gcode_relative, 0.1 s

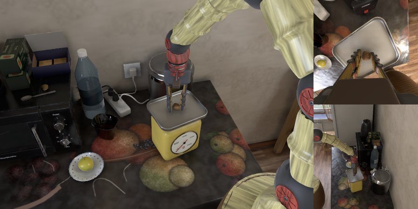R 496 -276 242, -1 0 -100, -87 -50 1, 30. Camera 125 420 976, 40 -61 -68, -84 -54 -1

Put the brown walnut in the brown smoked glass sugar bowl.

G91 G1 X0.0 Y0.0 Z0.0 A0.0 B0.0 C0.0 S18.5
